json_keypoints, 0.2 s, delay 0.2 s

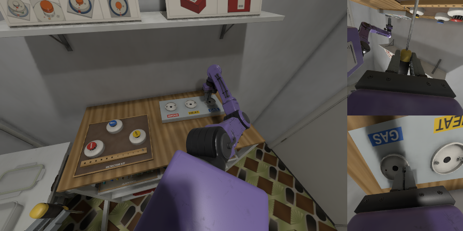R 170 -761 86, 0 0 -100, 79 62 0, 8. L 396 82 193, 0 -100 -6, 100 0 0, 28. Base. Head -62 49. Camera 86 -67 647, 30 -58 -75, -89 -46 0
{"right": {"points": [170.0, -760.9, 205.8, 159.2, -769.7, 85.8, 181.0, -752.6, 85.8]}, "left": {"points": [395.1, 201.7, 200.2, 419.9, 82.0, 193.4, 371.4, 81.8, 193.5]}, "base": [0.0, 0.0, 0.000], "head": [-1.091, 0.856]}

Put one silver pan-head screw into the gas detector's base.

{"right": {"points": [170.6, -762.7, 204.8, 162.9, -768.9, 84.8, 178.7, -756.6, 84.8]}, "left": {"points": [395.5, 200.5, 200.6, 406.0, 80.7, 193.7, 386.0, 80.6, 193.8]}}
